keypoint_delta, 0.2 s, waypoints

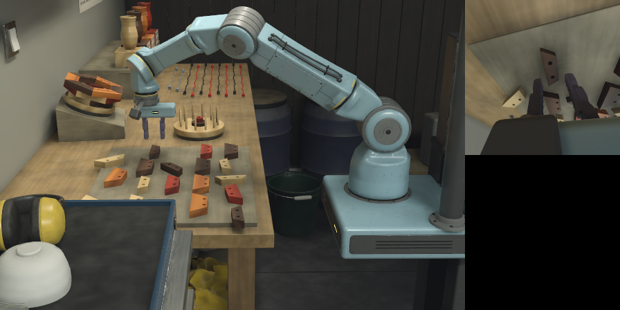R -236 531 1634, 0 100 0, 100 0 1, 33. Camera 603, 0 34 94, 100 0 0

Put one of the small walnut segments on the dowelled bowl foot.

R500503500500500500500500500
